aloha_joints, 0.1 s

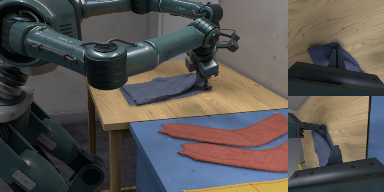R joints 82 43 -76 88 -72 68 -160, 539 -111 891, 11 62 -78, 38 -75 -54, 0. L joints 99 7 -104 53 -75 85 25, 588 54 856, 1 0 -100, -33 -94 0, 2. Torso joints 264. Base. Camera 358 -1168 1212, 1 94 -34, 100 0 2
[1.728, 0.123, -1.816, 0.920, -1.317, 1.482, 0.434, 0.02, 1.432, 0.759, -1.323, 1.534, -1.260, 1.180, -2.790, 0.00, 0.264, 0.000, 0.000, 0.000]

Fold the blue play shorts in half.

[1.728, 0.106, -1.819, 0.870, -1.310, 1.492, 0.514, 0.00, 1.431, 0.759, -1.323, 1.534, -1.260, 1.180, -2.791, 0.00, 0.264, 0.000, 0.000, 0.000]
